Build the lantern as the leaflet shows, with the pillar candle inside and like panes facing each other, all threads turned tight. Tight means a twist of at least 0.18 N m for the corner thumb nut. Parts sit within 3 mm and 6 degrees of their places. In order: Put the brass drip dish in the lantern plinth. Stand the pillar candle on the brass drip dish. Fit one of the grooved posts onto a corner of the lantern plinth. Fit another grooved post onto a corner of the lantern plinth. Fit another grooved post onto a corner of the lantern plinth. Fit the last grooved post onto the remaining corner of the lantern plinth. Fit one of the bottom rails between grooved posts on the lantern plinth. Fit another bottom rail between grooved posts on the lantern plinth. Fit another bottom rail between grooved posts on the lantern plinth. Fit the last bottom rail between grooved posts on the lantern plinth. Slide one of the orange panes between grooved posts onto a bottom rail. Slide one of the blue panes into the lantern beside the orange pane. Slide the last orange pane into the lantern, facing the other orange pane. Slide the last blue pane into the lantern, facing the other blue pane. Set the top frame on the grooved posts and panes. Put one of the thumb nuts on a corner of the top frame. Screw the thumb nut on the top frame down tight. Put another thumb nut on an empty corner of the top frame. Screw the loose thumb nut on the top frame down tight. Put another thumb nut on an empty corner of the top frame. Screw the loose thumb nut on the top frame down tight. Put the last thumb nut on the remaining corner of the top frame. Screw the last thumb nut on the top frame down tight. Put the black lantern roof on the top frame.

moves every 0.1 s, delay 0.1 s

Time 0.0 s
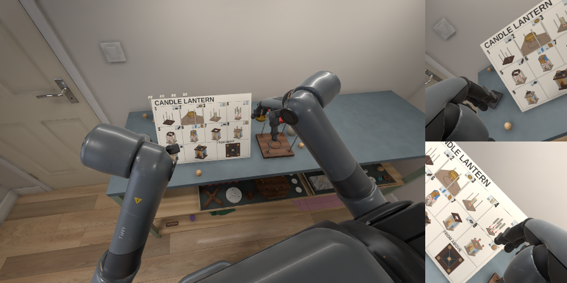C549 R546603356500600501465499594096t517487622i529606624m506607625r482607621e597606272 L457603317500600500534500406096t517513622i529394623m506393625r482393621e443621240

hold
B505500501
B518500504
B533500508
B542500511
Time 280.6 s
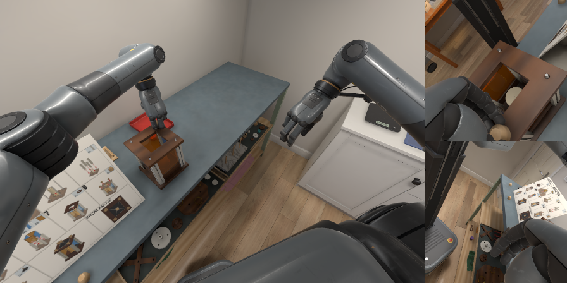C549 R566599340500600500413500450054t517511623i527582625m506582625r487540567e619567276 L445611369488595529463469587019t517471623i525437625m506436624r486457557e433552292

L497501501500550501500
L498501501500531500500
L500501500499511500500
hold
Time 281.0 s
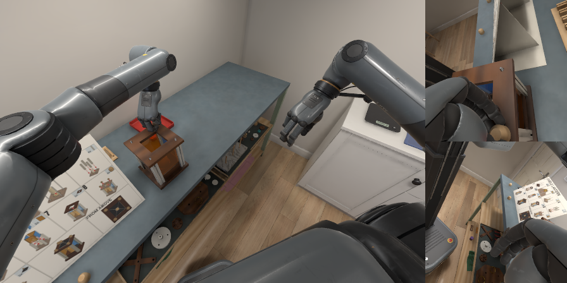C549 R567599340500600500413500450054t517511623i527582625m506582625r487540567e619567276 L445611369506595531516469594019t517472624i525437625m506436624r486457557e432552292

hold
L500501500500499501500t501493498i500504499m500504499
L500501501500498500500t500498500i500501500m500501500
L500501501500495500500t500501500i500499500m500499500
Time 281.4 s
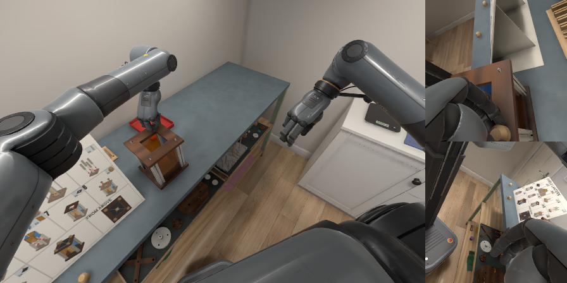C549 R567599340500600500413500450054t517511623i527582625m506582625r487540567e619567276 L445611369506595530518469594019t517472624i525437625m506436624r486457557e432552292

L501501500500490500500t500501500i500499500m500499500
L502501500500473500500t500502500i500498500m500498500e505496501
L502500500500455500500t500502500i500498500m500497500
L502498500500447501500t500505500i501494500m500495500r500501502
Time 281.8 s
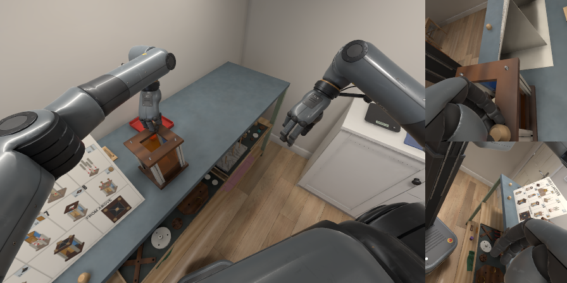C549 R567599340500600500413500450054t517511623i527582625m506582625r487540567e619567276 L445611369496595531488469594024t516474624i525435625m506433625r486457557e434552292

L502499500500446500500t500503500i501494500m500496500r500501505
L501500501501446500500m500497500r500501505
L501500501501446500500i500499500r500501506e469502493
L501500502500445500500r500501505
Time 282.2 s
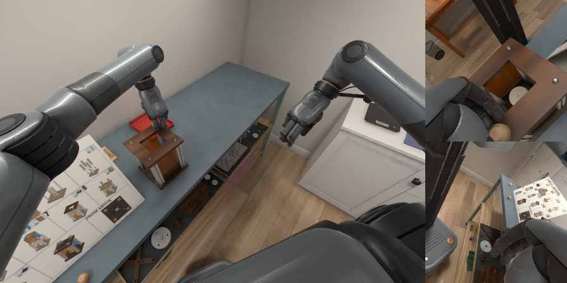C549 R567600340499600500413499450054t517511623i527582625m506582625r487540567e619567276 L445611369474595518423468555031t516477624i526429625m506429625r487459561e425553290

L501500502500445499500r500501504
L500500502501446500500e467500486
L500500502501446500500r500500501
L499499502501446500500r500500501
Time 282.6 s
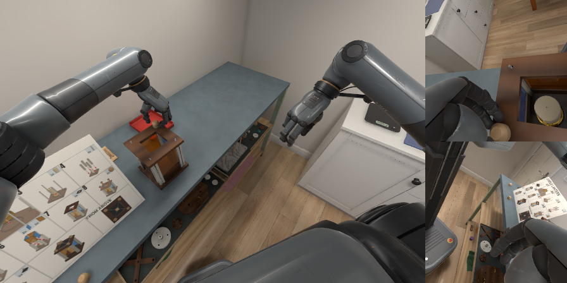C549 R567600340499600500413499450054t517511623i527582625m506582625r487540567e619567276 L445611369469595493407468480032t516477624i526429625m506429625r487460566e413554285

L499500502501446500500e479495489
L499500502501446499500
L499500501501445499500
L498500501501445500500e492492496
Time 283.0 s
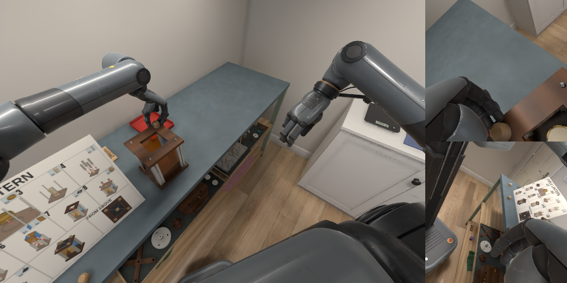C549 R567600340499600500413499450054t517511623i527582625m506582625r487540567e619567276 L445611369484595473452469418032t516477624i526429625m506429625r487460567e405552281

L498500501500446500500
L498499501500446500500
L498499500501445500500
L498500500501445500500e509497507
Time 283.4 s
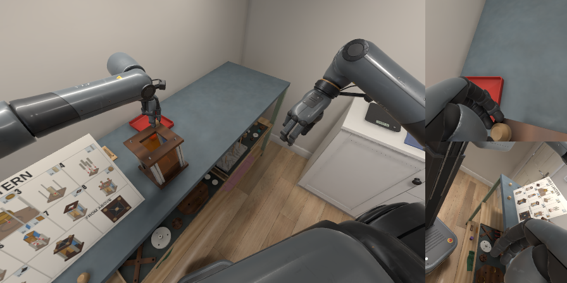C549 R567599340500600500413500450054t517511623i527582625m506582625r487540567e619567276 L445610369509595470529469409032t516477624i526429625m506429625r487460567e405549281

L498500499500446500500
L498500499500446500500
L499501498500446500500
L499501498500446500500e521503511
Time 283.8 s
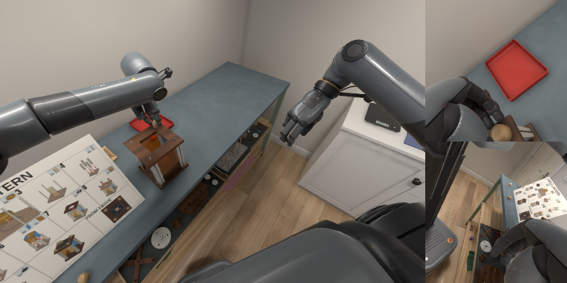C549 R567599340500600500413500450054t517511623i527582625m506582625r487540567e619567276 L445611370528595488586469460032t516477624i526429625m506429625r487460567e412550285

L500500497499445500500
L500500497499445500500
L500501497499450500500e524503510
L500500498499469501500
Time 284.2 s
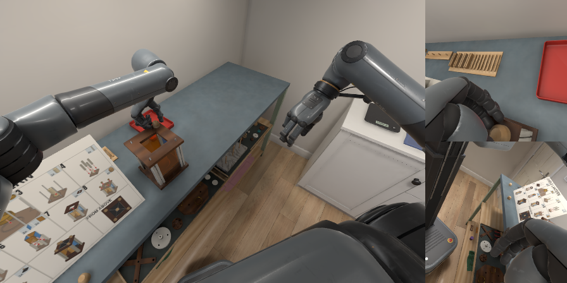C549 R567600340500600500413500450054t517511623i527582625m506582625r487540567e619567276 L445611369529595512588469537032t516477624i526429625m506429625r487460567e422552289

hold
L500500499500499500500
hold
hold
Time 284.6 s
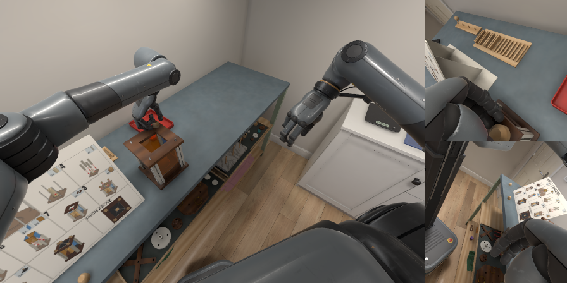C549 R567600340500600500413499450054t517511623i527582625m506582625r487540567e619567276 L444611369526595517580469552032t516477624i526429625m506429625r487460567e423552290

L500501500500501500500t501497500i500504500m500503500
L500501500500502500500t501494500i499506500m500505500
L500501500500504500500m500505500
L500500500500510500500t500495500i499506500m500506500
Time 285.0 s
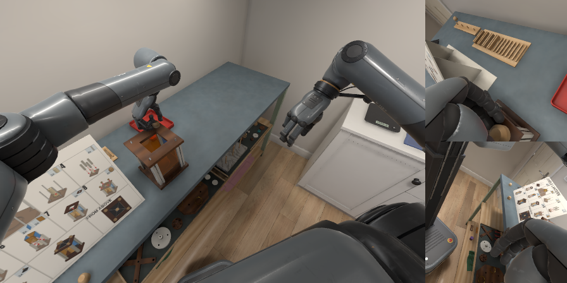C549 R567600340499600500413499450054t517511623i527582625m506582625r487540567e619567276 L444611369526595516581469550024t517474624i525434625m506432625r487460567e423552289

L500500501500527499500t500501500i500503500m500506500
L500501502500545499500t500499499m500501499
L501501502500553500500t500494498i500504498m500501498r500500499e478495491
L502500503501554500500t500489497i500505498m500502498r500500497
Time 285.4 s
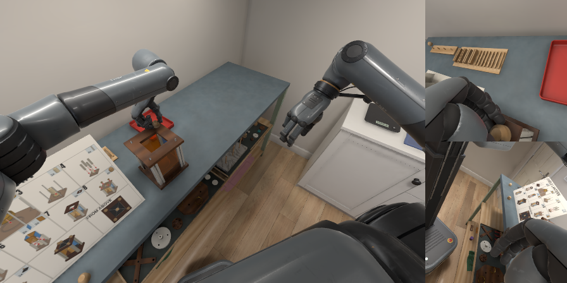C549 R567600340500600500413500450054t517511623i527582625m506582625r487540567e619567276 L445612369531595501595469506021t517473624i525435625m506436625r487460567e416551287

L502500503501554500500t500489498i500506498m500503499
L502500502500554500500m500504499r500500497e481495490
L502500501500554500500t501491498m500505499r500500497
L502500500500554499500r500500497
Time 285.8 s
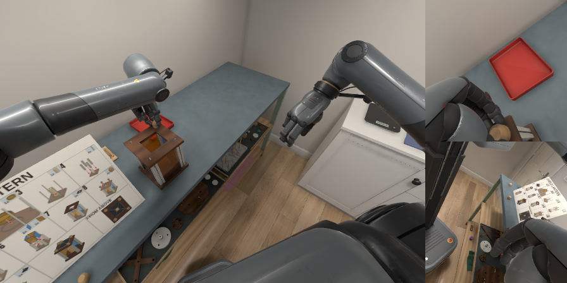C549 R567599340499600500413499450054t517511623i527582625m506582625r487540567e619567276 L445611370524595481575469441019t517471623i525436624m506435624r487460564e409549284

L502500500499554499500r500500497
L502501499500554500500e493500496
L502501498500555500500m500505498r500499497
L502501498500555500500
